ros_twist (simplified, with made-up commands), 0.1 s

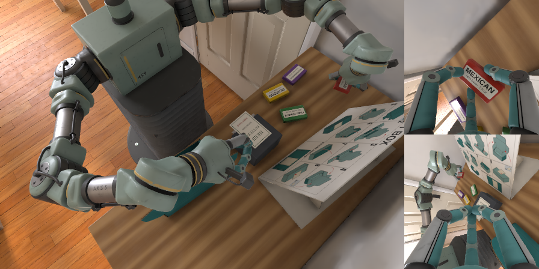R 572 -26 283, 8 83 -56, -6 -55 -83, 0, tips 0 -7 146, 6 5 147, -7 5 146. L 574 496 70, -17 47 -87, 96 -12 -25, 48, tips 0 35 146, 21 -13 144, -30 -19 147. Base. Camera 695 -210 804, -36 23 -90, 65 75 -7

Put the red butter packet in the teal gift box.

right_twist: {linear: {x: 0.000, y: 0.000, z: 0.000}, angular: {x: 0.00, y: 0.00, z: 0.00}}
right_gripper: {position: 0.000}
right_thumb: {thumb_x: 0.000, thumb_y: 0.000, thumb_z: 0.000}
right_index: {index_x: 0.000, index_y: 0.000, index_z: 0.000}
right_middle: {middle_x: 0.000, middle_y: 0.000, middle_z: 0.000}
left_twist: {linear: {x: -0.050, y: -0.272, z: 0.073}, angular: {x: 0.00, y: -0.02, z: -0.91}}
left_gripper: {position: 0.033}
left_thumb: {thumb_x: 0.000, thumb_y: 0.000, thumb_z: 0.000}
left_index: {index_x: -0.009, index_y: 0.009, index_z: 0.003}
left_middle: {middle_x: 0.000, middle_y: 0.000, middle_z: 0.000}
cmd_vel: {linear: {x: 0.000, y: 0.000}, angular: {z: 0.00}}
